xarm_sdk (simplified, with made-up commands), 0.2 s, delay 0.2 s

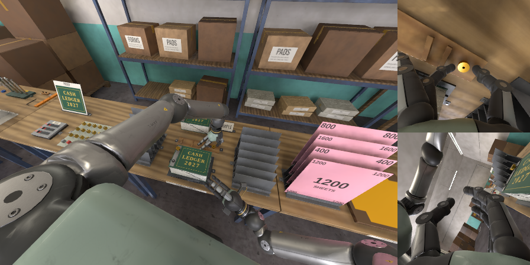R 344 69 192, 14 90 41, 42 32 -85, 32, tips 0 -27 146, 23 9 146, 0 23 147, -23 23 147. L 648 157 31, 0 0 -100, 59 -81 0, 32, tips 0 26 145, 23 -101 131, 0 -24 147, -23 -102 130. Base. Camera 127 33 754, 60 27 -75, 41 -91 0
right.set_servo_cartesian([343.9, 69.4, 191.6, -64.2, -19.4, -18.2])
right.set_gripper_position(218)
right.move_thumb(0.0, -27.1, 145.5)
right.move_index(23.0, 8.6, 146.1)
right.move_middle(0.0, 23.0, 146.5)
right.move_ring(-23.0, 22.7, 146.7)
left.set_servo_cartesian([648.2, 157.3, 30.6, -180.0, 0.0, 36.0])
left.set_gripper_position(219)
left.move_thumb(0.0, 26.0, 144.9)
left.move_index(23.0, -100.6, 131.0)
left.move_middle(0.0, -24.1, 146.5)
left.move_ring(-23.0, -102.3, 129.5)
base.move(0.0, 0.0, 0.0)

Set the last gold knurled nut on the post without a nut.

right.set_servo_cartesian([343.9, 68.5, 191.6, -64.2, -19.4, -18.2])
right.set_gripper_position(215)
right.move_thumb(0.0, -27.3, 145.6)
right.move_index(23.0, 8.5, 146.1)
right.move_middle(0.0, 23.0, 146.3)
right.move_ring(-23.0, 23.4, 146.7)
left.set_servo_cartesian([646.8, 159.1, 21.7, -179.9, 0.0, 36.0])
left.set_gripper_position(217)
left.move_thumb(0.0, 26.1, 144.8)
left.move_index(23.0, -103.6, 128.0)
left.move_middle(0.0, -24.1, 146.6)
left.move_ring(-23.0, -101.5, 129.9)
base.move(-0.1, 0.0, 0.0)
